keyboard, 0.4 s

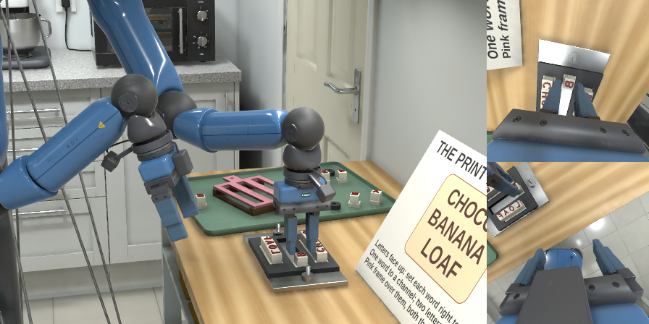R -99 512 1263, 34 94 -4, -12 0 -99, 94. L 108 605 1374, 1 100 0, -97 1 -23, 28. Base. Camera 661, 0 31 95, 100 0 0

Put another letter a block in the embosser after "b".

L> d33 r4 w62 q10 l1
